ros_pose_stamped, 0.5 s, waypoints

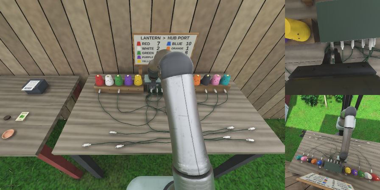R 684 80 94, 26 0 -97, 0 -100 0, 12. Base. Head 0 46. Camera 13 150 704, 70 0 -72, 0 -100 0
pose: {position: {x: 0.6840, y: 0.0800, z: 0.0940}, orientation: {x: 0.992, y: 0.001, z: 0.129, w: 0.000}}
gripper: {position: 0.0117}
base: {forward: 0.0000, left: 0.0000, turn_left: 0.000}
head: {pan: 0.000, tilt: 0.799}

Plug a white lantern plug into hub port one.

pose: {position: {x: 0.6954, y: 0.0813, z: 0.0934}, orientation: {x: 0.993, y: 0.005, z: 0.118, w: -0.004}}
gripper: {position: 0.0003}
base: {forward: 0.0000, left: 0.0001, turn_left: 0.000}
